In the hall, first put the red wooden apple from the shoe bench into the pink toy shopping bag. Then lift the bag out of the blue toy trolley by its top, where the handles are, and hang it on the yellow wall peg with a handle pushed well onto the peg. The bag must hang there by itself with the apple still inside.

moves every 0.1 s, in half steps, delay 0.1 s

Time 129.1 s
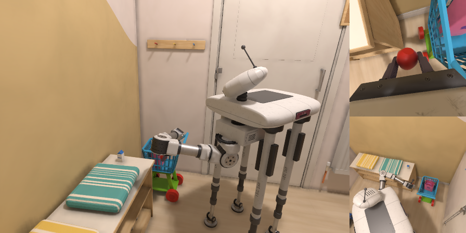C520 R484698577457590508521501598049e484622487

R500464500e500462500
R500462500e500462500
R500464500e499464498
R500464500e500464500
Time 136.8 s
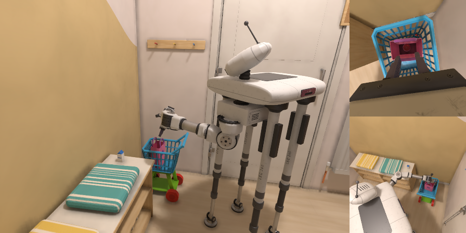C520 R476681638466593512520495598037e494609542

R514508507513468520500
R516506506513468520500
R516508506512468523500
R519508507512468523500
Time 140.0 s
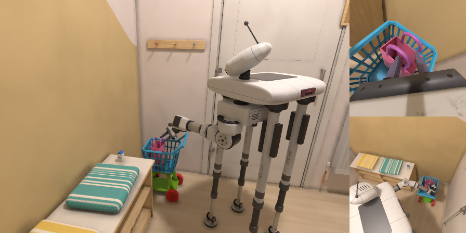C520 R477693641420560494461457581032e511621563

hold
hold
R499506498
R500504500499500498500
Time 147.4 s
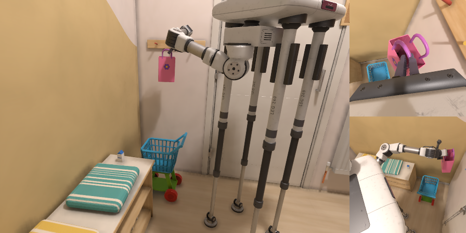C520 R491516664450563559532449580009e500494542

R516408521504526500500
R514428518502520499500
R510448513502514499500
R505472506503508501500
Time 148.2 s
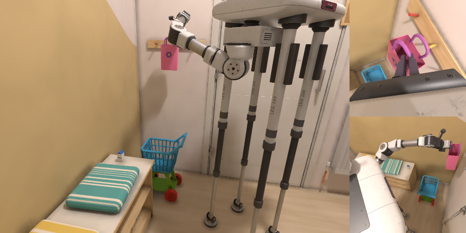C520 R494496669463561570546447571009e503490543

R512508521501502497500
R522518545501506497500
R532524567501508497500
R530524572
R525516570502504499500
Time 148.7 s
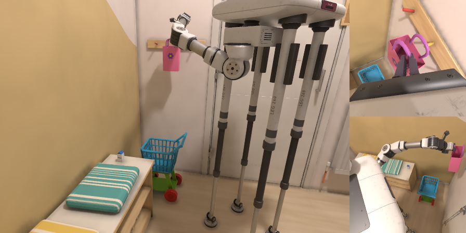C520 R498499676466562571547446569009e507492549

R518512564
R512510552500500500500
R511512539
R506512524
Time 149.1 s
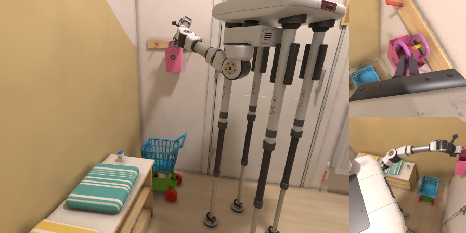C520 R502502690467562572548446569009e517495561

R503514512
hold
hold
R499500498
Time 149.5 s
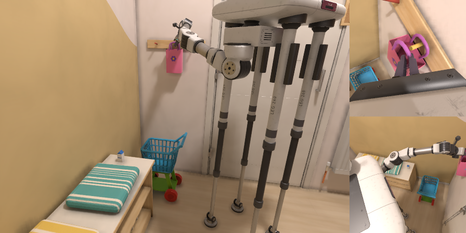C520 R503505693467561572548446569009e520496564

hold
R500502500500500500525
hold
hold
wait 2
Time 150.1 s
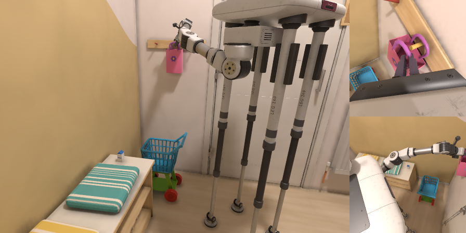C520 R503505693467561572548446569014e520496564

hold
hold
R500498500
R501496497
R507486486
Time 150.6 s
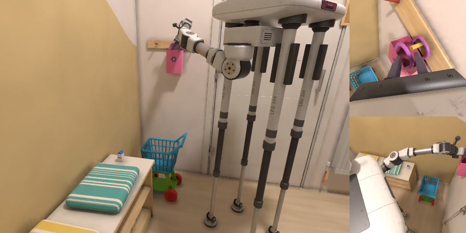C520 R503505693467561572548446569034e520496564

R513474470
R517460451
R521454434
R517458420e449482440
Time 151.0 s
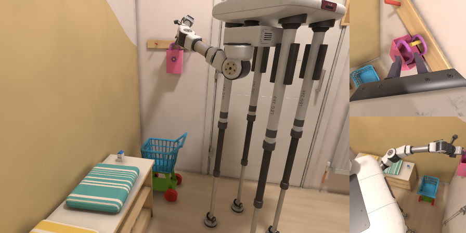C520 R506499686467561572548446569034e516493560

R511464412e445496437
R503472418e451498441
R499478435
R501488462
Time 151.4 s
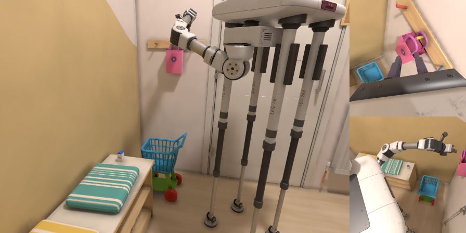C520 R508492669467561572548445569034e506491547

hold
hold
hold
hold
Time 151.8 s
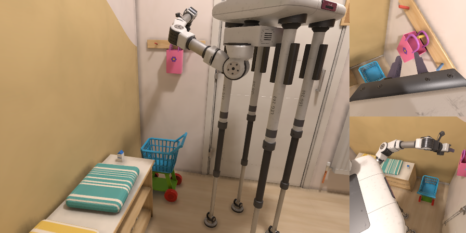C520 R508491666467562572548446569034e504490543

hold
hold
hold
hold
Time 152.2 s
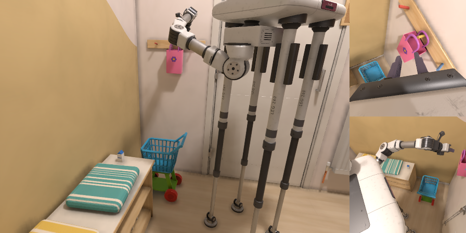C520 R508491666467562572548446569034e504490543

hold
hold
hold
hold
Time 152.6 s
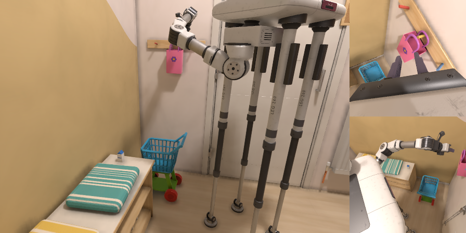C520 R508491666467562572548446569034e504490543

done
